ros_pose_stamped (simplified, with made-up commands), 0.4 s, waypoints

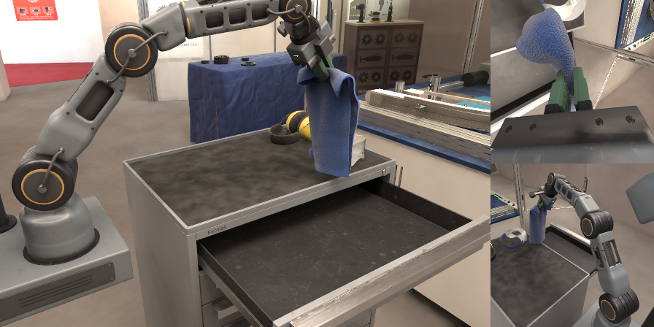R 680 -138 1265, 59 5 -80, 80 6 60, 9. Camera -2 -878 1452, 48 78 -40, 85 -53 -2
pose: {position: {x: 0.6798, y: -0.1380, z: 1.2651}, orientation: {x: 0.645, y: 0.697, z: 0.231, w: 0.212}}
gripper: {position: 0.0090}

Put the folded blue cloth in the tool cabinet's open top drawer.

pose: {position: {x: 0.7036, y: -0.2662, z: 1.2468}, orientation: {x: 0.654, y: 0.657, z: 0.266, w: 0.265}}
gripper: {position: 0.0045}
